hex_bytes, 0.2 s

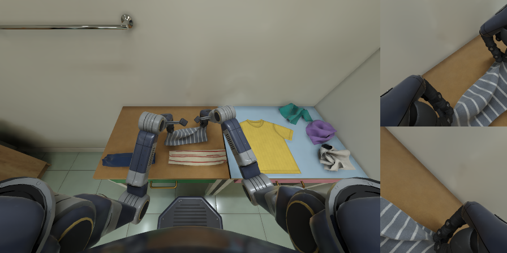R 73 592 435, -9 100 -2, -29 0 96, 0, tips 15 35 125, 24 46 124, 7 48 125, -10 43 56, -22 42 51. L -98 544 366, 7 100 -1, 0 -1 -100, 0, tips 15 -37 123, 23 -46 124, 5 -50 125, -10 -43 56, -22 -42 51. Base. Head 0 54. Camera 1448, 0 82 58, 100 0 0

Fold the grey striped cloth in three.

7E178C7697F1803883FE8800800800800800800800800800800800800800800800800800800800800800FF6800800800800800800800800800800800800800800800800800800800800
